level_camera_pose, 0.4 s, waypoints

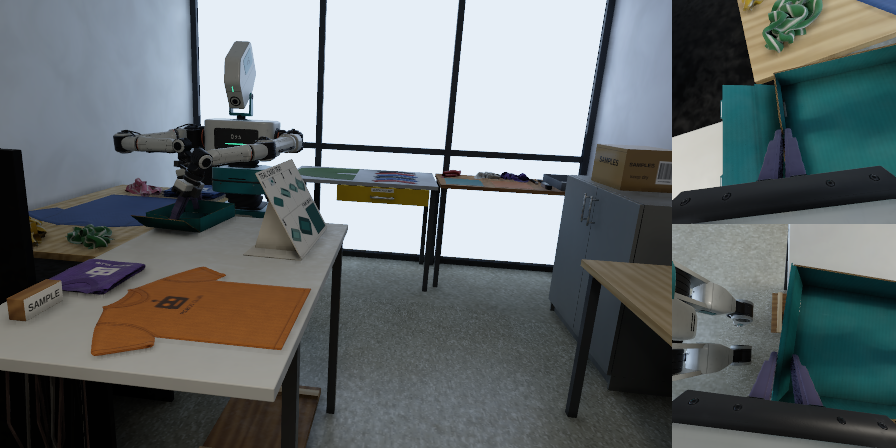R -567 447 2019, 25 97 -6, -25 0 -97, 25. L -584 447 1740, -43 90 -1, 25 13 96, 5. Base. Camera 480, 1 24 97, 100 -4 0
R358612755525597494475500403025 L354612685457590499525513596005 B500500500

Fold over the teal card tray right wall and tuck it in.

R358613754528596505475512404034 L354612685457590498525514596004
